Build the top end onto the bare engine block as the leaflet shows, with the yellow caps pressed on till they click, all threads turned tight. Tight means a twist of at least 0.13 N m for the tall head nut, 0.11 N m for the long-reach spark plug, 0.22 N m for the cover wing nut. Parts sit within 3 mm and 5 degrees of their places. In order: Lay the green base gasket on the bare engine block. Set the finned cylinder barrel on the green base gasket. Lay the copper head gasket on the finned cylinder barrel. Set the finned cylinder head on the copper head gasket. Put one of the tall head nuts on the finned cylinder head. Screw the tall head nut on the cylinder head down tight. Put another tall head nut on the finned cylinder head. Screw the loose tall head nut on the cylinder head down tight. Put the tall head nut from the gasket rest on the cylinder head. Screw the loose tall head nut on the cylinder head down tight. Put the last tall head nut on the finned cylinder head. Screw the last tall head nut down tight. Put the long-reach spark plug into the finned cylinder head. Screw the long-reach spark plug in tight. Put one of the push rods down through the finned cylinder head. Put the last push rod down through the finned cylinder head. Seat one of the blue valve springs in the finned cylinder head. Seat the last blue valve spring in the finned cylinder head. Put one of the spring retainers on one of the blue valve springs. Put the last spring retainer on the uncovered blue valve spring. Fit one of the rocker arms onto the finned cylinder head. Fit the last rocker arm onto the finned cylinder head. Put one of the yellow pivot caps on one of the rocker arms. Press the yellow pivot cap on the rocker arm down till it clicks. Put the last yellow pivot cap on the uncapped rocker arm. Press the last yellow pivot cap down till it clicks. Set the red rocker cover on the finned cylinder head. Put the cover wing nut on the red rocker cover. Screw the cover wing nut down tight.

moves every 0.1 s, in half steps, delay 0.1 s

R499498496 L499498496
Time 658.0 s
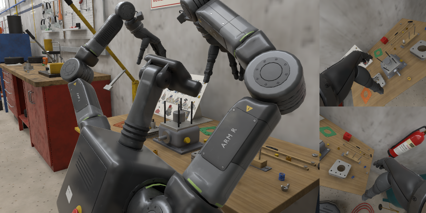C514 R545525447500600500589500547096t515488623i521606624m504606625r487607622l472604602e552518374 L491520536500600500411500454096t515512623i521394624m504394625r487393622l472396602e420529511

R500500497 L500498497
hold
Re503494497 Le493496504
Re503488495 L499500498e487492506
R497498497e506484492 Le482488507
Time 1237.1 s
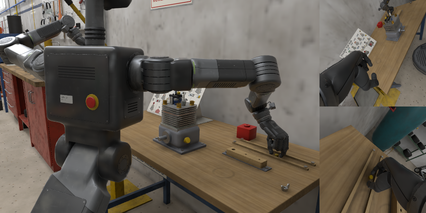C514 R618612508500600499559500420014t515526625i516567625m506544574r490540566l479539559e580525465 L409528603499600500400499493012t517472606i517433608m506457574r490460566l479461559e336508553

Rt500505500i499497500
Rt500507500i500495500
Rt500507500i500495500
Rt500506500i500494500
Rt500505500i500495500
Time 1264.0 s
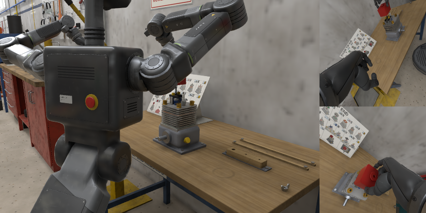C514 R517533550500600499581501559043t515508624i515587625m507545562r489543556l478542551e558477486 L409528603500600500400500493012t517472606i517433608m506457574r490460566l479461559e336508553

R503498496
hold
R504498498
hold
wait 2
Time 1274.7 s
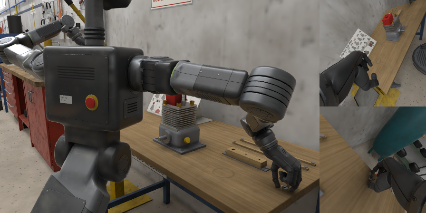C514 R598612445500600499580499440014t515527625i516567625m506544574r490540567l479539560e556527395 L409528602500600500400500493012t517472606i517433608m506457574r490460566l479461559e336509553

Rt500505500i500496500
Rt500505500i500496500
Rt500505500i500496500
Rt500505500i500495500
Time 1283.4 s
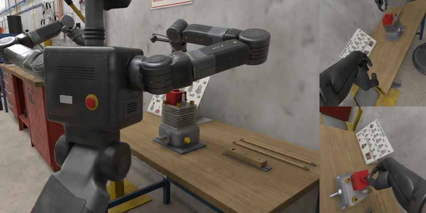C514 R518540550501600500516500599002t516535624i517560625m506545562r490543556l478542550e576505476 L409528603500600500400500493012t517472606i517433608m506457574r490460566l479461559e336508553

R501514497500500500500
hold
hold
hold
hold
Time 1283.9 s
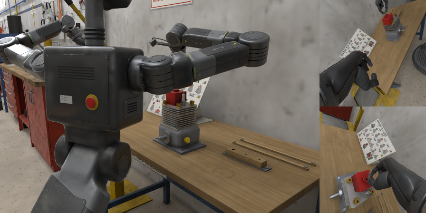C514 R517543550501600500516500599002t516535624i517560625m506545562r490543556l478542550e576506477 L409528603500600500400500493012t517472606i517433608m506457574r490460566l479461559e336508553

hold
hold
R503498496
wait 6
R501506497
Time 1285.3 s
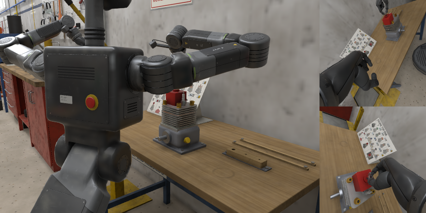C514 R517545550501600500516500599002t516535624i517560625m506545562r490543556l478542550e576507477 L409528603500600500400500493012t517472606i517433608m506457574r490460566l479461559e336508553

R501510497
R502510499
R501512497
hold
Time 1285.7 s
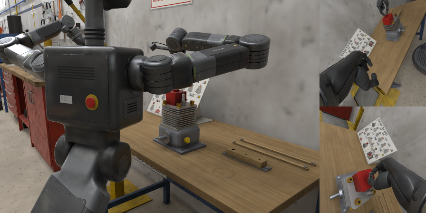C514 R517547550501600501516499599002t516535624i517560625m506545562r490543556l478542550e576509477 L409528603500600500400500493012t517472606i517433608m506457574r490460566l479461559e336508553

R501502497
hold
hold
R501500497500542500500e483476533
R501500497498586501500
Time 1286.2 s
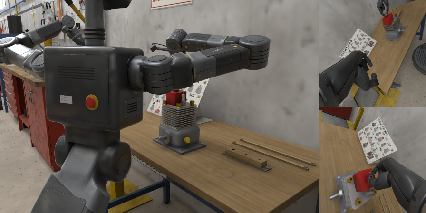C514 R518548550501600501517499598002t516535624i517560625m506545562r490543556l478542550e576509477 L409528603500600500400500493012t517472606i517433608m506457574r490460566l479461559e336508553

R499500498500610500500e443450597
R497500499500612500500e429424588
R499500498499614498500e413388569
R501500497499612498500e398378552
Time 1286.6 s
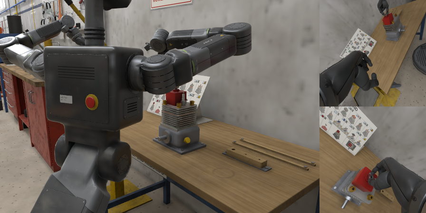C514 R517548550501600500580500560002t514536624i517560625m506545562r490543556l478542550e567498492 L409528603500600500400500493012t517472606i517433608m506457574r490460566l479461559e336508553

R499500498499612498500e390386540
R501498497500614500500e394412534
R501498497500612500500e415450535
R501500497501612502500t505515495i501484494
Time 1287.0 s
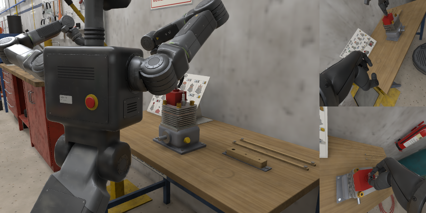C514 R517548550501600499599499486002t514535624i517560625m506545562r490543556l478542550e546476501 L409528603500600500400500493012t517472606i517433608m506457574r490460566l479461559e336508553

R502500499500612500500e466508535
R502500499500610500500
R499498498500612500500
R499500498501612502500
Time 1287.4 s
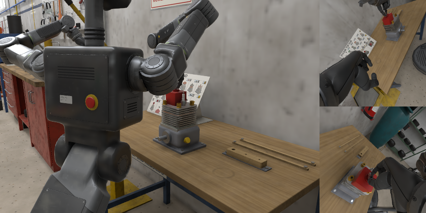C514 R517548550500600499552499414002t516535624i516560625m506545562r490543556l478542550e538477509 L409528603499600500400499493012t517472606i517433608m506457574r490460566l479461559e336508553

R502500499501612502500
R502500499500604500500e536524491
R502498499500566500500
R499498498500526500500
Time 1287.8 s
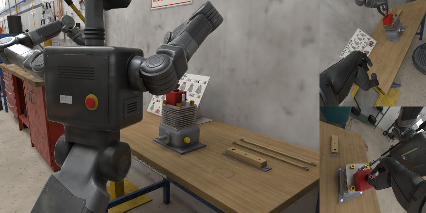C514 R517548550499600499490499401002t516535624i516560625m506545562r490543556l478542550e542481508 L409528603500600500400500493012t517472606i517433608m506457574r490460566l479461559e336508553

R499500498
hold
hold
hold
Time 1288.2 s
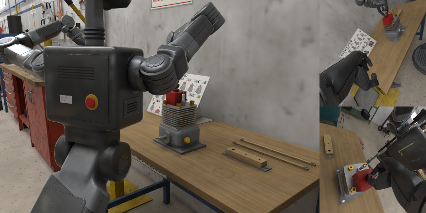C514 R517548550499600499485499401002t517535624i516560625m506545562r490543556l478542550e543482508 L409528603500600500400500493012t517472606i517433608m506457574r490460566l479461559e336508553

R501482497502492499500t501508498i501492498
R501466497501478497500t499500500i500499500
R501464497501444497500t500499500i500501500
R500478496502410499500t499492501i499506501m500500501r500500501l500500501
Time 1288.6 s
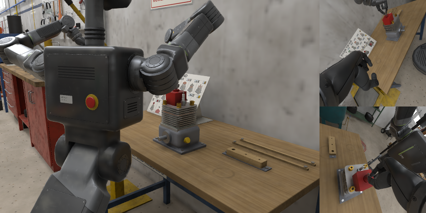C514 R517544551500600499495499400000t517538624i516557624m506544562r490543556l478542550e542480508 L409528603500600500400500493012t517472606i517433608m506457574r490460566l479461559e336508553

R500490496500392500500t499490500i499509500m500497504r500497503l500499503e484484499
R500494496500388500500t499492500i499506500m500500505r500497504l501497504e489482492
R500498496500388500500i500504500m500500504r500500504l500499504e490470480
R502498495500390500500m500501507r500500503l500499502e492458466
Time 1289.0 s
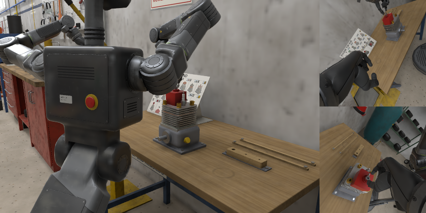C514 R517543550500600500564500423012t516528624i515567625m506543566r490540559l478540554e540477507 L409528603500600500400500493012t517472606i517433608m506457574r490460566l479461559e336508553

R502496495500390500500l500500502e495450453
R502498495500390500500m500500505r500500502
R503498496500390500500r500500502l501500502e538486446
R503502496500396500500t500502500i500498500m500500502r500499504l501500504
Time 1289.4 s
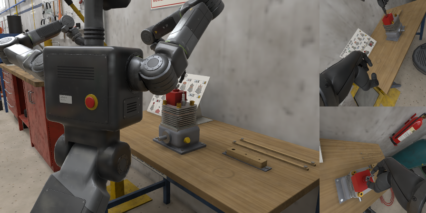C514 R517543550500600500600500491014t515527624i515567625m506543573r490541562l478539556e540469499 L409528603500600500400500493012t517472606i517433608m506457574r490460566l479461559e336508553

R501520497500426500500t500504500i500496500
R501536497500462500500
R499530498t500504500i500496500
R500512500500504500500t500501500i500498500
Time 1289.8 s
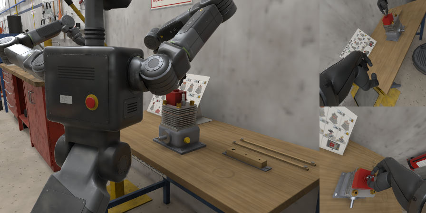C514 R517547550500600500594500535009t516530624i516564625m506543574r490540566l479539560e549471492 L409528602500600500400500493012t517472606i517433608m506457574r490460566l479461559e336508553

R502500499500544500500t500503499i500496499l500500499
R502498499501584502500t500509497i501491497m500500497r500500498l500500497e449494547
R499500498500606500500t501514495i502485495r500500497
R500498500500612500500t501513496m500500497r500500497l501500497
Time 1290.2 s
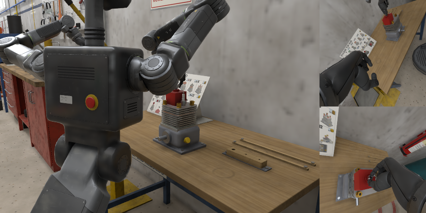C514 R517548550500600500599500488003t514534623i516561625m506543572r490540564l479539557e541471500 L409528603500600500400500493012t517472606i517433608m506457574r490460566l479461559e336508553

R502498499500610500500t503512497m500500497r500500497l501501498e464514544
R501498497500612500500m500500497r500500497l501501498
R501498497500612500500m500500497r500500497l500500498
R502500499500612500500m500500497r500500497l500500498e496520520
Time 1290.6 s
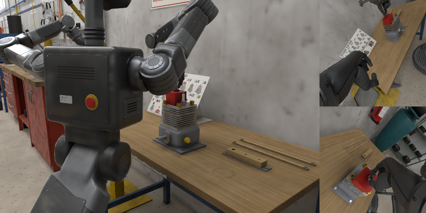C514 R517548550500600500569500428003t515534623i516561625m506544569r490540561l479540555e537474506 L409528603500600500400500493012t517472606i517433608m506457574r490460566l479461559e336508553

R502500499500610500500e515526513
R502498499500610500500m500500497r500501498l500501498
R502500499501610502500
R502500499502604499500m500500497r500501498l500501498
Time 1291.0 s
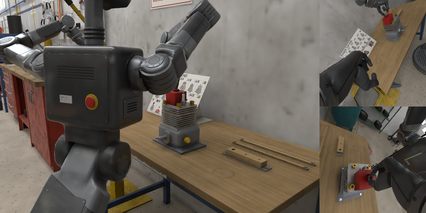C514 R517548550500600499498499400003t515535623i516561625m507544566r490540558l479541553e539478509 L409528603500600500400500493012t517472606i517433608m506457574r490460566l479461559e336508553

R502498499500568500500
hold
Rt503511496m500501499r499501499
hold
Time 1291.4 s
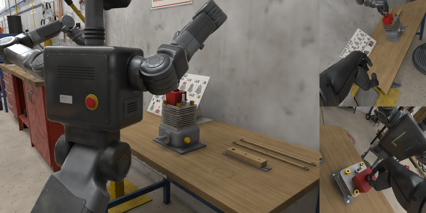C514 R517548551500600499459499409003t515535623i516561625m507544563r491541557l478541551e544480506 L409528603500600500400500493012t517472606i517433608m506457574r490460566l479461559e336508553

hold
R501482497502492499500t501506498i501493498
R501468497502478499500t499500500i500499500m500499500r501500500
R501466497502440499500t500499500i500501500
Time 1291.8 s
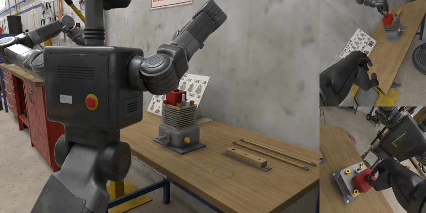C514 R517546551500600499463500407001t515536623i516559624m507545563r490541556l478541551e544479505 L409528603500600500400500493012t517472606i517433608m506457574r490460566l479461559e336508553

R500478496500404500500t500495501i499505501
R498490496500386500500t500492501i499506501m500500504r500498503l501498502
R500496496500382500500t500493501i500505500r499499506l500498505e478486504
R500498496500380500500t500495501m500500508r499499505l500498505
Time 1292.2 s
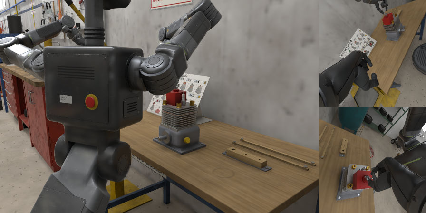C514 R517543551500600500527500404008t515531624i515564625m507543565r491540558l479540552e540478508 L409528603500600500400500493012t517472606i517433608m506457574r490460566l479461559e336508553

R502498495499382498500t500497501i500502500l500499503e496476482
R502498495500382500500m500500503r500500502l500500502e498464468
R502498495500382500500m500500502r500500502
R500498496500382500500m499500502r500500502l501500502e531480449
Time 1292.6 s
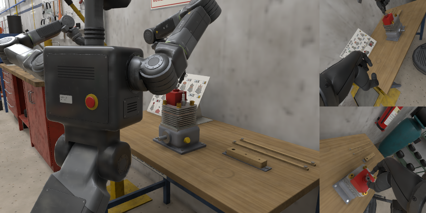C514 R517543550500600500590500456014t515526625i515567625m507543571r490540563l478539557e539473504 L409528603500600500400500493012t517472606i517433608m506457574r490460566l479461559e336508553

R501498497500380500500r500500502l501500502
R503498496500382500500m500500502r500500502
R503498496500382500500l500500501
R503498496500382500500l500500501
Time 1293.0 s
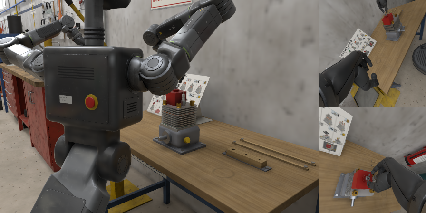C514 R517543550500600500593500537014t515526625i515567625m506543573r490540565l479539559e549471492 L409528603500600500400500493012t517472606i517433608m506457574r490460566l479461559e336508553

R503498496500382500500
R504500498500382500500
R504502498501390502500t500504500i500498500
R504518498501422502500t500506500i500496500e544556449
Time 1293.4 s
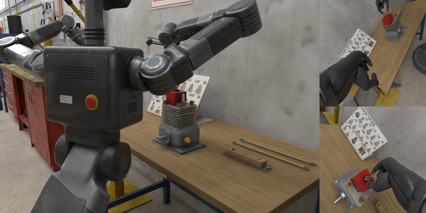C514 R517543550500600500527500596013t515527625i515567625m507543574r490540566l479539560e570487473 L409528602500600500400500493012t517472606i517433608m506457574r490460566l479461559e336508553

R502536499501458502500t500506500i500496500
R500532500500486500500i500495500
R500516500500502500500t500503499i500498499
R502502499500540500500t501507498i501493498m500500499r500501499l500500499e492496529
